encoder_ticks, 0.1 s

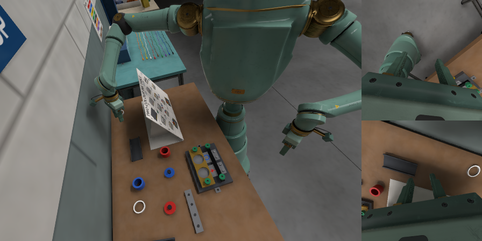R joints 44 92 -72 95 102 -64 53, 324 -581 177, 11 -6 -99, -50 -86 -1, 37. L joints 54 53 -82 118 90 -98 153, 337 225 142, -1 0 -100, 84 -54 0, 66. Torso joints 511. Base. Camera 802 -66 806, -61 -23 -76, -24 97 -10
2545,3093,1234,3125,3207,1324,2653,37,2663,2650,1120,3393,3074,933,3791,66,511,0,0,2048

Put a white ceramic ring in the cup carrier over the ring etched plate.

2502,3127,1191,3097,3207,1430,2647,37,2663,2650,1119,3393,3074,933,3791,66,511,0,0,2048
